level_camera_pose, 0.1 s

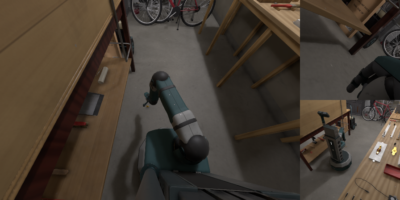R -38 944 563, -6 98 16, -35 -17 92, 25, tips 15 19 124, 15 75 125, 6 44 74. Base. Head 3 60. Camera 1180, 0 87 50, 100 0 0
R490736391494598516465483592025t500500500i500500500m500500500 B500500500 E500500

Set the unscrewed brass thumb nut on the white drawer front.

R491741391493598516464482592026t499501500
